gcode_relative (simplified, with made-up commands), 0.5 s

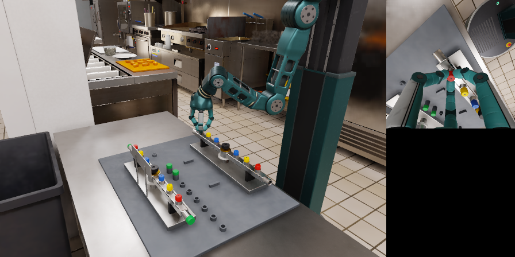R 406 -138 103, 1 0 -100, -46 89 0, 10, tips 0 -12 150, 12 7 151, -12 7 151. Base. Camera 937 761 571, -44 -80 -41, -88 48 0

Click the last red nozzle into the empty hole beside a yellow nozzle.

G91 G1 X0.5 Y-0.1 Z10.4 A0.0 B0.0 C0.0 S36.2
